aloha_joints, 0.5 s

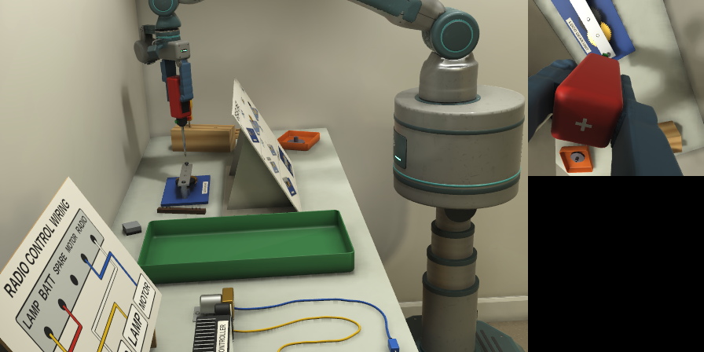R joints -1 58 48 1 75 136, 768 19 244, -1 2 -100, 71 -70 -2, 41. Torso joints 246. Base. Camera 548 1839 657, 0 -94 -34, -100 2 -5
[-0.020, 1.006, 0.832, 0.017, 1.311, 2.368, 0.46, 0.246, 0.000, 0.000, 0.000]

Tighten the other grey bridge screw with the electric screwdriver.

[-0.015, 1.008, 0.833, 0.014, 1.309, 2.363, 0.35, 0.246, 0.000, 0.000, 0.000]
